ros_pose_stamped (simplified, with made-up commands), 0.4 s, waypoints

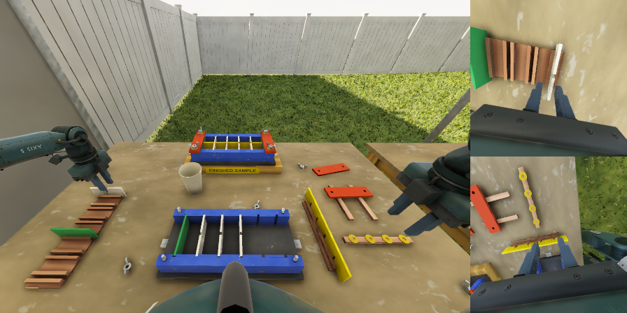R 298 -366 217, 1 0 -100, -100 0 -1, 36. L 517 488 87, -1 -1 -100, 100 -6 -1, 25. Base. Head 0 38. Camera 116 0 534, 79 0 -62, 0 -100 0
right_pose: {position: {x: 0.2981, y: -0.3658, z: 0.2172}, orientation: {x: -0.705, y: 0.709, z: -0.003, w: 0.005}}
right_gripper: {position: 0.0361}
left_pose: {position: {x: 0.5172, y: 0.4882, z: 0.0868}, orientation: {x: -0.727, y: -0.686, z: 0.005, w: 0.001}}
left_gripper: {position: 0.0251}
base: {forward: 0.0000, left: 0.0000, turn_left: 0.000}
head: {pan: 0.000, tilt: 0.663}

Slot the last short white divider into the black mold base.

right_pose: {position: {x: 0.2980, y: -0.3663, z: 0.2167}, orientation: {x: -0.705, y: 0.709, z: -0.003, w: 0.005}}
left_pose: {position: {x: 0.5248, y: 0.5074, z: 0.0855}, orientation: {x: -0.707, y: -0.707, z: 0.000, w: 0.005}}
base: {forward: -0.0001, left: 0.0000, turn_left: 0.000}
